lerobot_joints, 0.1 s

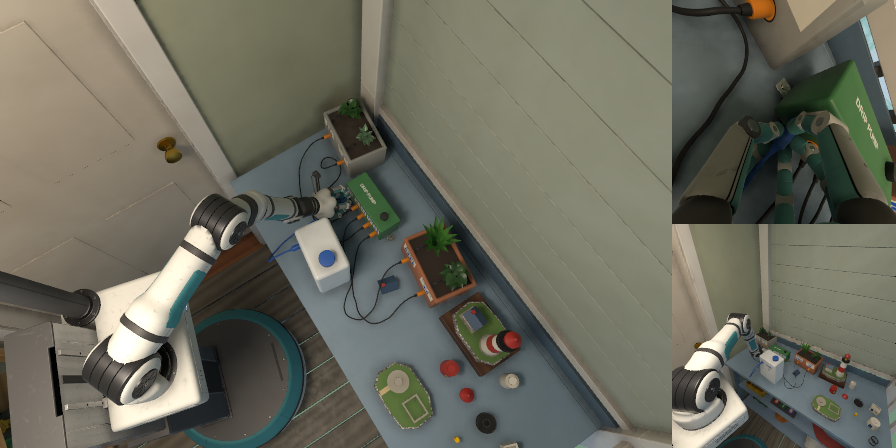R joints -40 78 80 44 -29 67, 661 390 29, 72 16 -67, 24 -97 3, 11, tips 0 -14 146, 19 -6 144, 7 12 146, -7 11 145, -17 -6 144. Torso joints 874. Base. Camera 507 -165 1474, 7 32 -95, 95 -32 -4
{"j1.pos": -39.7, "j2.pos": 77.6, "j3.pos": 80.0, "j4.pos": 43.7, "j5.pos": -29.2, "j6.pos": 67.2, "grip.pos": 7, "thumb_x.pos": 0.0, "thumb_y.pos": -13.9, "thumb_z.pos": 145.6, "index_x.pos": 18.8, "index_y.pos": -6.1, "index_z.pos": 144.4, "middle_x.pos": 7.2, "middle_y.pos": 11.9, "middle_z.pos": 145.6, "ring_x.pos": -7.0, "ring_y.pos": 11.3, "ring_z.pos": 144.9, "little_x.pos": -17.3, "little_y.pos": -5.8, "little_z.pos": 144.3, "t1.pos": 874.0, "forward.pos": 0.0, "left.pos": 0.0, "turn_left.pos": 0.0}

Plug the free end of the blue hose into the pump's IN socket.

{"j1.pos": -39.5, "j2.pos": 77.8, "j3.pos": 79.6, "j4.pos": 43.5, "j5.pos": -29.1, "j6.pos": 67.1, "grip.pos": 10, "thumb_x.pos": 0.0, "thumb_y.pos": 9.6, "thumb_z.pos": 129.0, "index_x.pos": -10.5, "index_y.pos": 3.6, "index_z.pos": 123.2, "middle_x.pos": -11.3, "middle_y.pos": -15.9, "middle_z.pos": 119.3, "ring_x.pos": 10.4, "ring_y.pos": -14.4, "ring_z.pos": 120.2, "little_x.pos": 12.3, "little_y.pos": 3.8, "little_z.pos": 122.2, "t1.pos": 874.0, "forward.pos": 0.0, "left.pos": -0.3, "turn_left.pos": 0.0}
